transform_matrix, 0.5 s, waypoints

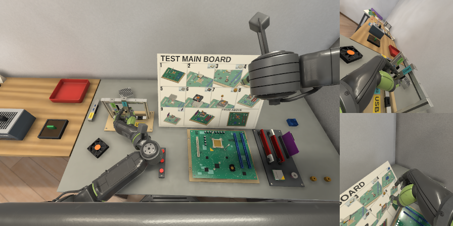R 420 -246 273, 56 9 -82, 23 -97 5, 19, tips 15 23 125, 15 70 125, 6 44 74, -10 40 66, -21 39 60. L 447 178 80, 98 8 -17, 8 -100 -1, 4, tips 15 -34 124, 16 -60 125, 7 -45 64, -10 -42 57, -22 -41 52. Base. Head 0 56. Camera 93 -1 587, 56 0 -83, 0 -100 0
right matrix: 0.796 0.235 0.558 0.420 0.224 -0.971 0.090 -0.246 0.563 0.053 -0.825 0.273; gripper: 0.019; thumb: 0.015 0.023 0.125; index: 0.015 0.070 0.125; middle: 0.006 0.044 0.074; ring: -0.010 0.040 0.066; little: -0.021 0.039 0.060
left matrix: 0.173 0.076 0.982 0.447 0.004 -0.997 0.076 0.178 0.985 -0.010 -0.173 0.080; gripper: 0.004; thumb: 0.015 -0.034 0.124; index: 0.016 -0.060 0.125; middle: 0.007 -0.045 0.064; ring: -0.010 -0.042 0.057; little: -0.022 -0.041 0.052
base: 0.000 0.000 0.000
head: 0.000 0.979

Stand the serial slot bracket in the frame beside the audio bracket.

right matrix: 0.794 0.235 0.560 0.420 0.225 -0.970 0.088 -0.245 0.564 0.057 -0.824 0.273; index: 0.014 0.070 0.125; middle: 0.006 0.044 0.073; little: -0.021 0.039 0.059
left matrix: 0.137 0.075 0.988 0.446 0.061 -0.996 0.067 0.178 0.989 0.051 -0.141 0.076; gripper: 0.001; thumb: 0.015 -0.040 0.122; index: 0.017 -0.053 0.123; middle: 0.007 -0.044 0.064; ring: -0.010 -0.043 0.056; little: -0.021 -0.041 0.052
head: -0.003 0.976
